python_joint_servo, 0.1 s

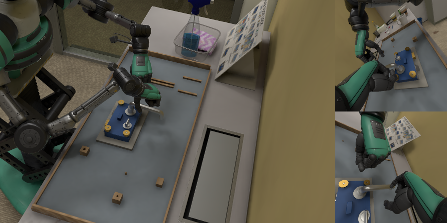R joints 48 21 -42 100 48 -79 -5, 510 4 891, 0 0 -100, 59 81 0, 24, tips 15 20 124, 16 74 126, 6 43 74, -10 40 66, -22 39 59. L joints 32 46 -32 116 72 -70 -25, 439 105 874, 2 -7 -100, -38 92 -8, 0, tips 35 -65 102, 21 -42 63, 5 -40 64, -10 -37 59, -22 -38 55. Torso joints 246. Base. Camera 766 -883 1838, -13 68 -72, 96 27 8
right.servo_j([0.831, 0.361, -0.733, 1.753, 0.835, -1.371, -0.080])
right.gripper.move(0.024)
right.move_thumb(0.015, 0.020, 0.124)
right.move_index(0.016, 0.074, 0.126)
right.move_middle(0.006, 0.043, 0.074)
right.move_ring(-0.010, 0.040, 0.066)
right.move_little(-0.022, 0.039, 0.059)
left.servo_j([0.559, 0.796, -0.553, 2.032, 1.253, -1.220, -0.444])
left.gripper.move(0.000)
left.move_thumb(0.035, -0.065, 0.102)
left.move_index(0.021, -0.042, 0.063)
left.move_middle(0.005, -0.040, 0.064)
left.move_ring(-0.010, -0.037, 0.059)
left.move_little(-0.022, -0.038, 0.055)
torso.move(0.246)
base.move(0.000, 0.000, 0.000)

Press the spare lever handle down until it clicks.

right.servo_j([0.934, 0.301, -0.747, 1.552, 1.043, -1.379, -0.425])
right.move_index(0.015, 0.074, 0.126)
right.move_little(-0.021, 0.039, 0.059)
left.servo_j([0.645, 0.689, -0.622, 1.918, 1.365, -1.280, -0.669])
